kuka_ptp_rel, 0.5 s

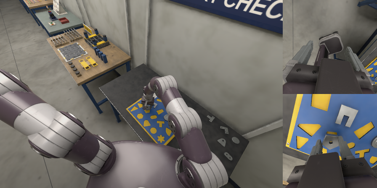R joints -26 70 2 79 0 29 26, 489 24 62, 0 0 -100, 0 -100 0, 48. L joints 68 16 29 118 0 16 -11, 169 461 195, 0 0 -100, 84 -54 0, 94. Torso joints 857. Base. Camera 16 12 874, 59 8 -80, 13 -99 0

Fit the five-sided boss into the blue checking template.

R: PTP_REL {A1 -0.40, A2 2.82, A3 1.06, A4 -1.36, A5 0.01, A6 -2.51, A7 0.39}
R: GRIP(38.5)
